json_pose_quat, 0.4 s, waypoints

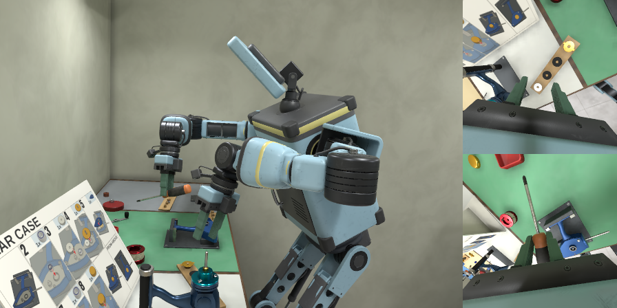R 504 -51 166, 8 28 -96, -59 -76 -27, 26. L 444 273 158, 29 2 -96, -82 -52 -25, 49. Base. Camera 660 1098 540, -30 -93 -19, -95 30 7
{"right": {"position": [0.504, -0.051, 0.166], "rotation": [0.149, -0.938, 0.314, 0.006], "gripper": 0.026}, "left": {"position": [0.444, 0.273, 0.158], "rotation": [0.079, -0.863, 0.484, -0.122], "gripper": 0.049}, "base": [0.000, 0.000, 0.000]}

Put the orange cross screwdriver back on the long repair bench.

{"right": {"position": [0.525, -0.082, 0.148], "rotation": [0.110, -0.992, 0.006, -0.056], "gripper": 0.000}, "left": {"position": [0.444, 0.276, 0.156], "rotation": [0.080, -0.865, 0.481, -0.121]}}
